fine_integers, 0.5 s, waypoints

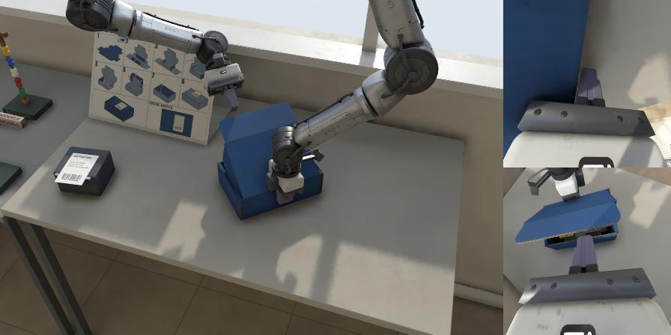R -77 23 979, 77 32 -55, 37 -93 -3, 0. L 121 153 829, -1 0 -100, 92 39 -1, 0. Base. Camera 1008 74 1778, -73 0 -69, 1 100 -2
-7712,2279,97923,-25599,-4606,-13607,0,12055,15268,82917,-17367,-26106,103,0,0,0,0

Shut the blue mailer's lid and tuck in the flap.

-7565,6917,99174,-26102,-5344,-12861,34,12031,15405,82836,-17360,-26156,-48,34,0,9,0
